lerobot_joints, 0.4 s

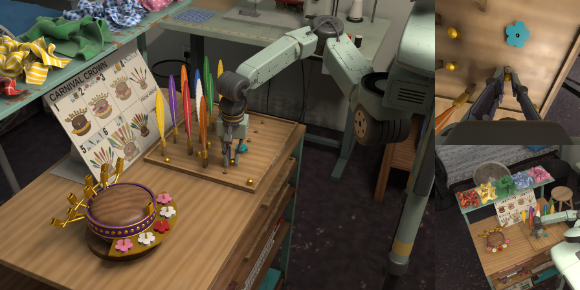R joints 56 105 -91 127 -81 84 -34, 611 32 33, 2 -8 -100, -97 -23 0, 14. Torso joints 602. Base. Camera 154 1132 874, 35 -76 -56, -91 -42 1
{"j1.pos": 56.0, "j2.pos": 105.2, "j3.pos": -91.4, "j4.pos": 126.7, "j5.pos": -81.1, "j6.pos": 84.1, "j7.pos": -33.6, "grip.pos": 12, "t1.pos": 601.6, "forward.pos": 0.0, "left.pos": 0.0, "turn_left.pos": 0.0}

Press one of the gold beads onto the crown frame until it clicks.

{"j1.pos": 54.5, "j2.pos": 108.2, "j3.pos": -86.6, "j4.pos": 125.2, "j5.pos": -76.0, "j6.pos": 86.2, "j7.pos": -29.7, "grip.pos": 0, "t1.pos": 601.7, "forward.pos": 0.0, "left.pos": 0.1, "turn_left.pos": 0.0}
